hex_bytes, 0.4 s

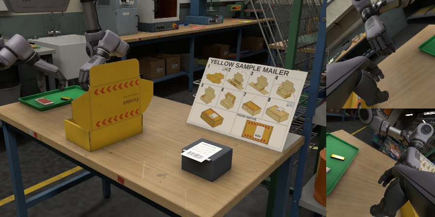R -476 400 1383, 2 100 2, 87 -3 50, 59, tips 14 10 125, 24 83 126, 5 84 126, -14 84 122, -36 85 110. L -318 402 1413, -1 100 -2, 67 2 74, 33, tips 15 -23 124, 23 -71 125, 5 -71 125, -13 -71 122, -33 -72 109. Base. Camera 1342, 0 33 94, 100 0 0

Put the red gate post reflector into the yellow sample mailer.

80080080080080080062C8008008008008008008008008008008008008008008009968627E77EF8018DFA67800800800800800800800800800800800800800800800800800800
